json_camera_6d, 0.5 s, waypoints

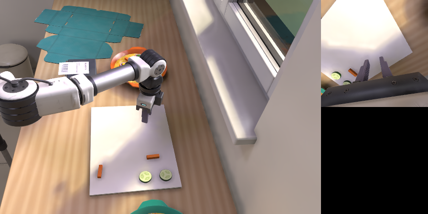R -47 29 995, -10 69 71, 28 -67 69, 30. Base. Camera 815, 10 -69 -71
{"arm": {"position": [-0.047, 0.029, 0.995], "rotation": [-0.955, -0.269, 0.124, 0.278, -0.670, 0.688], "gripper": 0.030}, "base": [0.000, 0.000, 0.000]}

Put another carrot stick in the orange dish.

{"arm": {"position": [-0.021, 0.134, 0.928], "rotation": [-0.985, -0.167, 0.030, 0.140, -0.699, 0.701], "gripper": 0.030}, "base": [0.000, 0.000, 0.000]}
